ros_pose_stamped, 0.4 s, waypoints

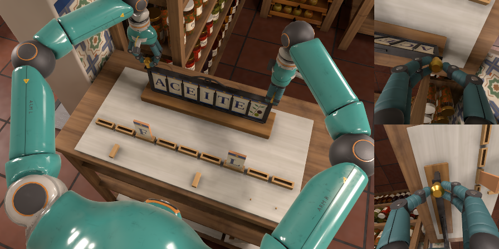R 612 -177 199, 0 0 -100, -100 9 0, 18, tips 0 -19 145, 12 16 146, -12 17 146. L 609 249 199, 0 0 -100, -16 99 0, 18, tips 0 18 145, 12 -17 147, -12 -16 146. Base. Camera 27 -136 941, 46 20 -86, 36 -93 -2
right_pose: {position: {x: 0.6122, y: -0.1765, z: 0.1991}, orientation: {x: -0.673, y: 0.740, z: -0.001, w: 0.001}}
right_gripper: {position: 0.0180}
right_thumb: {thumb_x: 0.0000, thumb_y: -0.0186, thumb_z: 0.1452}
right_index: {index_x: 0.0115, index_y: 0.0162, index_z: 0.1459}
right_middle: {middle_x: -0.0115, middle_y: 0.0167, middle_z: 0.1463}
left_pose: {position: {x: 0.6095, y: 0.2493, z: 0.1995}, orientation: {x: -0.083, y: 0.997, z: 0.000, w: 0.001}}
left_gripper: {position: 0.0178}
left_thumb: {thumb_x: 0.0000, thumb_y: 0.0184, thumb_z: 0.1450}
left_index: {index_x: 0.0115, index_y: -0.0171, index_z: 0.1465}
left_middle: {middle_x: -0.0115, middle_y: -0.0158, middle_z: 0.1463}
base: {forward: 0.0000, left: 0.0000, turn_left: 0.000}

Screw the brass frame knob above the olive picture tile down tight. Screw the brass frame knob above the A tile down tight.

right_pose: {position: {x: 0.6110, y: -0.1763, z: 0.2001}, orientation: {x: -0.291, y: 0.957, z: -0.002, w: 0.001}}
right_gripper: {position: 0.0035}
right_thumb: {thumb_x: 0.0000, thumb_y: -0.0009, thumb_z: 0.1377}
right_index: {index_x: 0.0115, index_y: 0.0043, index_z: 0.1416}
right_middle: {middle_x: -0.0115, middle_y: 0.0037, middle_z: 0.1413}
left_pose: {position: {x: 0.6098, y: 0.2491, z: 0.1993}, orientation: {x: 0.349, y: 0.937, z: 0.002, w: 0.003}}
left_gripper: {position: 0.0029}
left_thumb: {thumb_x: 0.0000, thumb_y: -0.0051, thumb_z: 0.1335}
left_index: {index_x: 0.0115, index_y: 0.0024, index_z: 0.1385}
left_middle: {middle_x: -0.0115, middle_y: 0.0027, middle_z: 0.1388}
base: {forward: -0.0002, left: -0.0001, turn_left: 0.000}
